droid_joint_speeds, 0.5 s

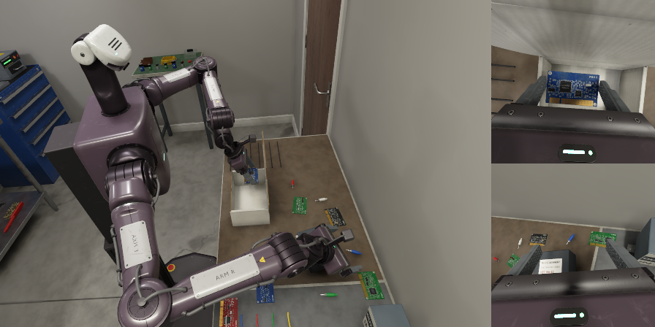R joints 1 78 -5 100 -39 -2 -86, 582 -417 192, 72 23 -65, 10 -97 -24, 110. L joints 93 26 -104 120 -72 -29 -12, 434 32 136, 42 -10 -90, -24 -97 0, 89. Torso joints 815. Base. Camera 259 -796 929, 14 74 -66, 96 -26 -9

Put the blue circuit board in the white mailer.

[0.96, -0.60, -0.59, -0.60, -0.50, -0.68, -0.24, 0.00, 0.06, -0.29, -0.04, -0.11, -0.01, 0.06, 0.17, 0.25, 0.000, 0.000, 0.000, 0.000]
